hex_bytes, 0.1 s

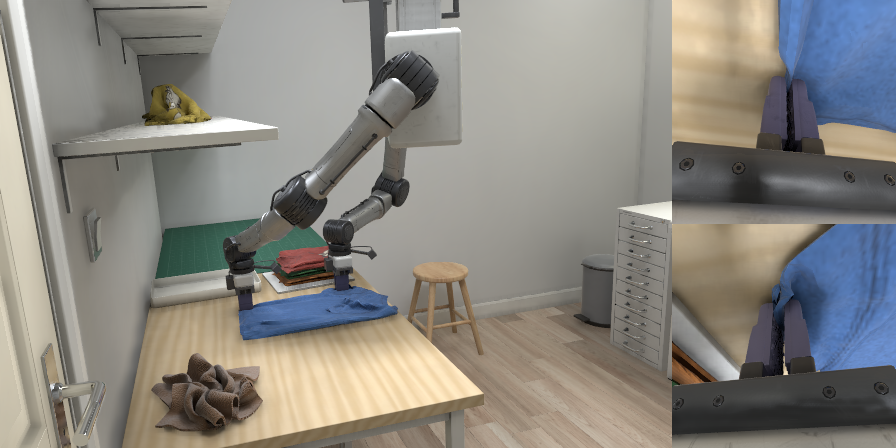R -16 560 1631, 0 100 0, 25 0 -97, 6. L -295 559 1505, 0 100 0, 25 0 -97, 3. Base. Camera 576, -1 22 98, 100 6 0

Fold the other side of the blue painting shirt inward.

80080B7BA8207FE800EC98058077DB8207F8800FE3800800800
